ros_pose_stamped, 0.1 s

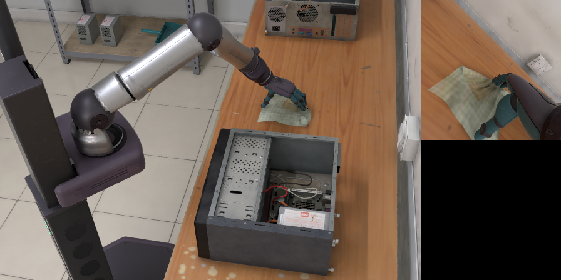R 707 22 25, 5 -3 -100, 81 -58 5, 96, tips 15 -22 118, 21 110 122, 4 111 123, -12 111 119, -28 106 101. Camera -205 -1105 1252, 35 63 -69, 84 -53 -7
pose: {position: {x: 0.7068, y: 0.0216, z: 0.0252}, orientation: {x: 0.889, y: 0.458, z: 0.014, w: 0.024}}
gripper: {position: 0.0960}
thumb: {thumb_x: 0.0148, thumb_y: -0.0218, thumb_z: 0.1179}
index: {index_x: 0.0211, index_y: 0.1097, index_z: 0.1222}
middle: {middle_x: 0.0043, middle_y: 0.1110, middle_z: 0.1228}
ring: {ring_x: -0.0123, ring_y: 0.1106, ring_z: 0.1195}
little: {little_x: -0.0285, little_y: 0.1058, little_z: 0.1012}

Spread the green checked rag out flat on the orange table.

pose: {position: {x: 0.7004, y: 0.0281, z: 0.0314}, orientation: {x: 0.843, y: 0.537, z: 0.025, w: 0.031}}
thumb: {thumb_x: 0.0148, thumb_y: -0.0178, thumb_z: 0.1199}
index: {index_x: 0.0211, index_y: 0.0967, index_z: 0.1252}
middle: {middle_x: 0.0043, middle_y: 0.0990, middle_z: 0.1248}
ring: {ring_x: -0.0123, ring_y: 0.0986, ring_z: 0.1215}
little: {little_x: -0.0275, little_y: 0.0979, little_z: 0.1062}
